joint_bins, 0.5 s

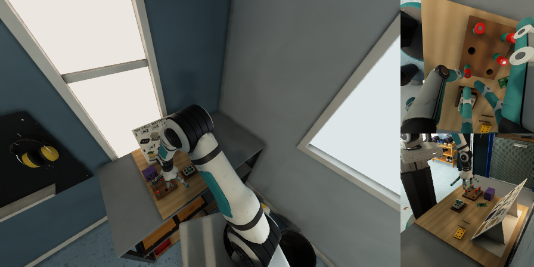R joints -31 40 113 0 27 49, 467 249 909, 0 0 -100, 95 -31 0, 29, tips 0 -22 146, 113 -37 129, 13 18 147, -14 18 147, -112 -36 130. Torso joints 790. Base. Camera 22 170 1739, 69 -17 -70, -23 -97 0

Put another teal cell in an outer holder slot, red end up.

128 141 124 128 119 128 29 128 134 128 128 128 128 126 124 128 131 125 128 128 128 128 128 128 128 128
